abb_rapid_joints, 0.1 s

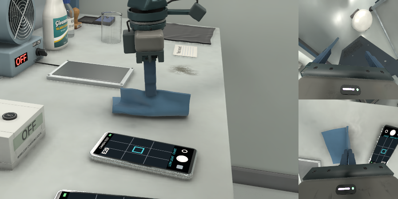R joints -8 65 92 66 -89 35, 402 -613 63, -12 2 -99, 54 84 -4, 2. L joints 44 0 62 0 -107 0, 725 239 95, 0 0 -100, 0 100 0, 110. Torso joints 850. Camera 771 -126 314, -55 -73 -41, -81 58 7
T_ROB_R: MoveAbsJ [-8.1,65.0,92.4,66.2,-89.3,35.3], vmax, fine, tool0;
T_ROB_R: g_MoveTo 2.3;
T_ROB_L: MoveAbsJ [44.4,0.0,62.5,0.0,-106.8,0.0], vmax, fine, tool0;
T_ROB_L: g_MoveTo 110.0;
Set_torso [849.6];

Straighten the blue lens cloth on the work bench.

T_ROB_R: MoveAbsJ [-11.8,69.4,91.8,69.1,-86.3,36.0], vmax, fine, tool0;
T_ROB_R: g_MoveTo 0.0;
